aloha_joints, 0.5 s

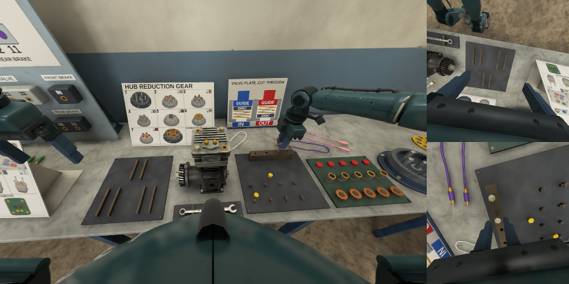R joints 96 46 -112 83 97 -73 -58, 523 -290 888, 0 0 -100, -100 -6 0, 24. L joints 94 86 -68 127 107 -110 44, 301 356 1079, 0 0 -100, 0 100 0, 110. Torso joints 393. Base. Head 0 46. Camera 110 0 1322, 70 0 -72, 0 -100 0
[1.636, 1.509, -1.180, 2.225, 1.866, -1.925, 0.770, 1.00, 1.670, 0.804, -1.955, 1.448, 1.687, -1.272, -1.021, 0.22, 0.393, 0.000, 0.000, 0.000, -0.002, 0.800]

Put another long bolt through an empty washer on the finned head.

[1.635, 1.510, -1.181, 2.226, 1.864, -1.923, 0.770, 1.00, 1.656, 0.794, -1.980, 1.437, 1.687, -1.237, -1.031, 0.22, 0.394, 0.000, 0.000, 0.000, -0.003, 0.798]
